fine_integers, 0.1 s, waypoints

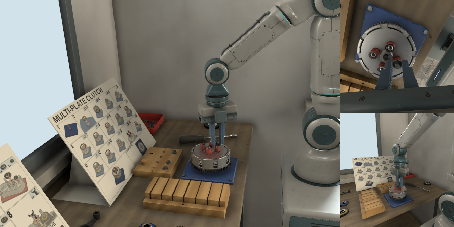R 374 67 929, -1 0 -100, -89 -45 1, 18. Base. Camera 230 1056 1402, 27 -90 -35, -96 -26 -6
37431,6662,92937,26688,-16515,-70,1779,0,0,0

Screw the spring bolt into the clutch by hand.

37486,6661,92954,28823,-12479,-110,1879,-4,4,5
